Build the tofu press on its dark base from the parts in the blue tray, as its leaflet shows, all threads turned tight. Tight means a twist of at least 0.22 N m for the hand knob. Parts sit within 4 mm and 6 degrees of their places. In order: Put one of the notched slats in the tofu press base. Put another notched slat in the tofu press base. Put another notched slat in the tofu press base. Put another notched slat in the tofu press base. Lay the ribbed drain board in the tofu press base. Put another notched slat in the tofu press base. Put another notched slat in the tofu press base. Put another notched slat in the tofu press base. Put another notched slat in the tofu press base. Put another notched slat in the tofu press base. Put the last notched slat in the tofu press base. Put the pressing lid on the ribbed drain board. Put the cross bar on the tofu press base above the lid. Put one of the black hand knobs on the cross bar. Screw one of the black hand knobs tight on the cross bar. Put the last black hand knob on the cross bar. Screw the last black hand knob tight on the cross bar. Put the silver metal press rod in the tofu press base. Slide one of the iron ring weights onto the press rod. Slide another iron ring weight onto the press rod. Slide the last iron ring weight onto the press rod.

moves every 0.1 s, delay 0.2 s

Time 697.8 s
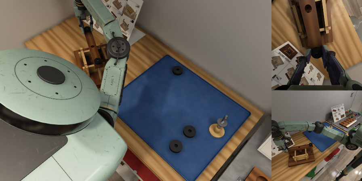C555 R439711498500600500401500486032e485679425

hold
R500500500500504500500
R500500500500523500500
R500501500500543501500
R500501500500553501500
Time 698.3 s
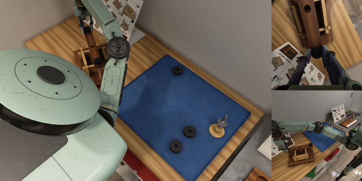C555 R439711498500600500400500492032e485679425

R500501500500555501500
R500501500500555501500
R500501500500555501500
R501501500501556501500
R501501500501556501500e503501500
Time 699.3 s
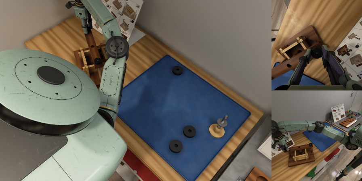C555 R439711498500600500520500598032e485678425

R501501499500555500500
R501501499500555500500
R501501499500555500500
R501501499500556500500
R501501498500555500500
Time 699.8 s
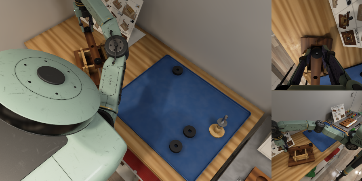C555 R439711498500600500597500526032e484676424

R501501498500557500500
R500501498500555501500
R500501498500556501500
R500501498500556501500
R500501498500556501500
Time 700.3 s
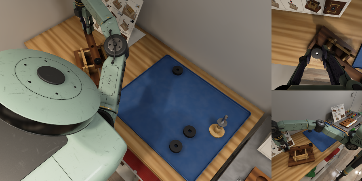C555 R439711498501600500574500433032e484674423

R500501499500555501500
R500501499500556501500
R499501499501552501500
R499501499501533500500
R499501499500514500500
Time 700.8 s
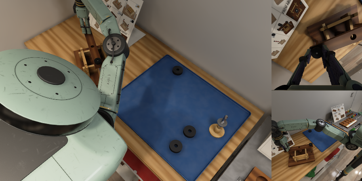C555 R440711498500600499484499401032e484672423

hold
hold
R499501500500501500510
R499501500500501500508
R500500500
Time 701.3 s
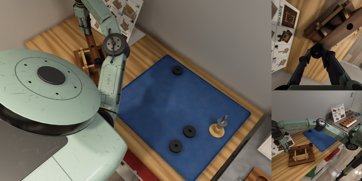C555 R440711498500600500465500406032e484671422

hold
R501497500
R501484499
R503471497
R511469490
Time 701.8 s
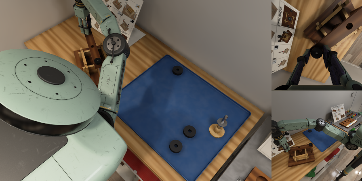C555 R440711498500600500464500407040e484671422

R521477483
R534488475
R542496469499499501500e557493476
R546502466
R547504465499499500500
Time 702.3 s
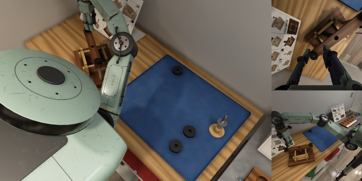C555 R450699490500600501464501407040e492664417

R545504465
R546503464499499500500
R546503465499498500500
R546504466
R546504465e536505461
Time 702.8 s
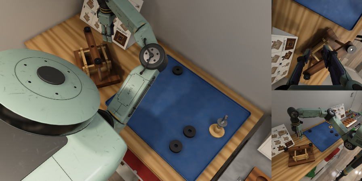C555 R474701472500600501466501406040e520662400

R545504465499499500500e533508462
R546504465
R547504465499499500500
R546504466
R546504465499499500500
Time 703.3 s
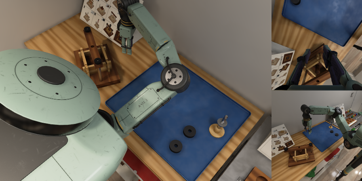C555 R498703454500600501468501405040e538664378

R545503466
R546503465499499500500e517514460
R546504465499499500500
R546504466499499500500
R546504466499499500500
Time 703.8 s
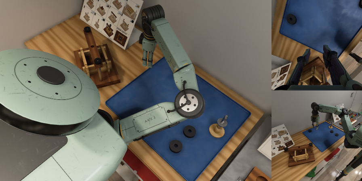C555 R521704436500600501469501405040e549669355

R546503465499499500500
R546503465499499499500e501507461
R545503466499499499500e496499461
R545503466
R546503466500499500500
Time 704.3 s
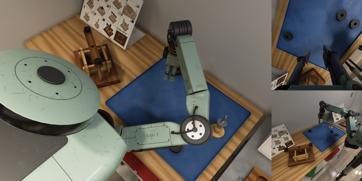C555 R545706418500600500471500404040e553675334

R546504466e492498468
R545504465499499499500e490495471
R545503464499499499500e493500476
R545503466
R547504466500499500500
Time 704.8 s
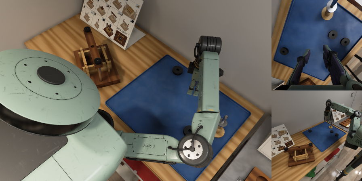C555 R569708400500600500473500404040e550675317

R545504466e493496486
R544504467500499499500e493493489
R541503469
R534505474
R525507481
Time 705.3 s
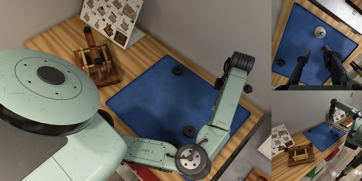C555 R593710382499600500475500403040e547676309

R514504491499499499500
R505502497
hold
hold
hold
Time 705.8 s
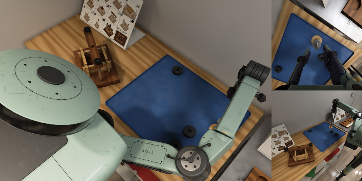C555 R602712375500600500475500403040e547677308

hold
hold
R499500501
hold
R500499501
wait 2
R499510500
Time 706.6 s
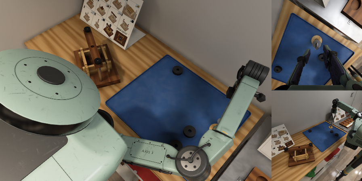C555 R601712375500600500475500403040e547677308

R499520500
R499528500
R500529500
R500525500
R500519500
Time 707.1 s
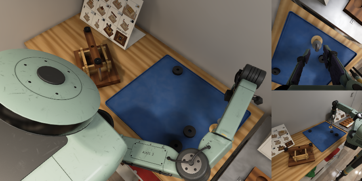C555 R601717375500600500475500403040e548680306

R500509500
hold
hold
R500500500500500500460
hold
hold
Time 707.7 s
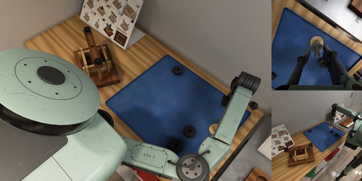C555 R601727375500600500475500403040e548684304

hold
hold
hold
hold
hold
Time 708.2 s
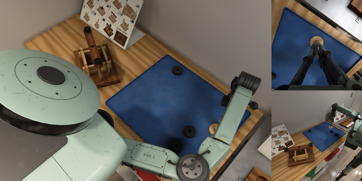C555 R601727375500600500475500403015e548684304

hold
hold
R500497500
R500484500
R499469501
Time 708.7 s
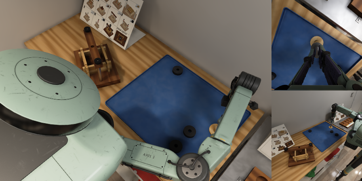C555 R601727375500600500475500403012e548684304

R493461504
R485461509
R473471517500499500500
R462481524500497500500
R455487528500497501500
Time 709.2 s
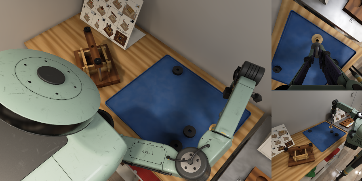C555 R598712377500600500475500403012e547677307

R452488529500497501500e500493507
R454489529500497501500e501493510
R453490530500497501500
R453490530500497501500
R453489529501497501500
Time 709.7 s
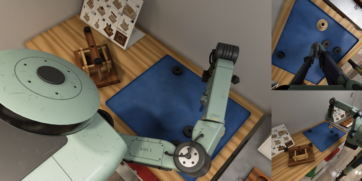C555 R576704391501600500480500402012e546671310

R453489529501497501500
R453489529
R454489529500497500500
R453489530500497500500e503494531
R454489530500497500500e507501535
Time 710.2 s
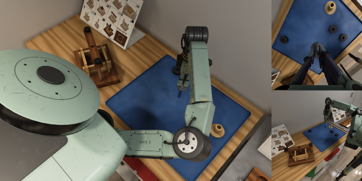C555 R554700404500600500485500401012e545664319

R454490529500497501500e503496535
R453489529501497501500e501496538
R452489530501497501500e500498542
R455489529500497501500e496497543
R455489529500497500500e495499546
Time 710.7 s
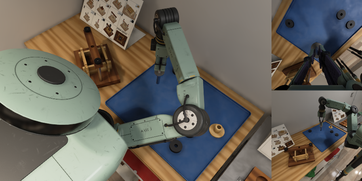C555 R527693421500600500491500400012e546660338

R453489528501497500500e491497546
R454489529e486493544
R454489528500498500500e484498547
R454489529500497500500e481498547
R453490530501496500500e477496544
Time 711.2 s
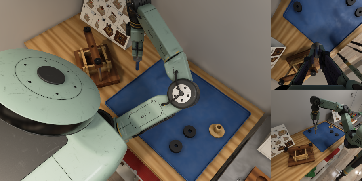C555 R503687436500600500495500400012e542658361

R453489529501497500500e474500547
R454489528501497500500e471501545
R454490530501497501500e466496540
R453490530501497500500e461492535
R453492529501497500500e459494533
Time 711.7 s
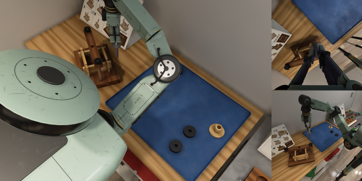C555 R479682451500600499501499400012e529658386

R454496529e459498532
R457501527501498501500e462502528
R467509521501498501500
R479514514501498500500
R491511507
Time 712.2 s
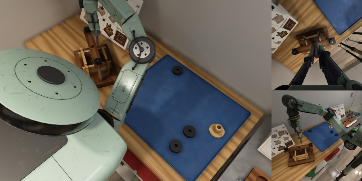C555 R457679465500600499505499400012e508656404

hold
hold
hold
hold
hold
